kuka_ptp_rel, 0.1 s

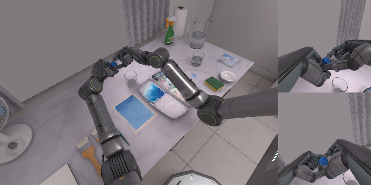R joints 29 1 96 16 -54 47, 793 -91 232, 43 70 -57, 90 -39 19, 13, tips 23 37 147, 17 83 148, 8 53 74, -12 51 66, -26 50 60. L joints 41 -6 68 41 -46 1, 811 -90 191, 14 -73 -66, -92 15 -36, 2, tips 23 -40 146, 20 -65 145, 7 -55 72, -12 -51 67, -26 -50 60. Torso joints 762. Camera 246 181 728, 50 -38 -78, -66 -75 -6

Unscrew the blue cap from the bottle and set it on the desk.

R: PTP_REL {A1 0.28, A2 1.05, A3 -0.87, A4 3.90, A5 0.68, A6 -4.09}
R: GRIP(0.0)
L: PTP_REL {A1 0.55, A2 0.33, A3 -0.61, A4 0.71, A5 -0.90, A6 -0.29}
L: GRIP(0.0)
L: SET_thumb({thumb_x -1.0, thumb_y 0.1, thumb_z 0.1})
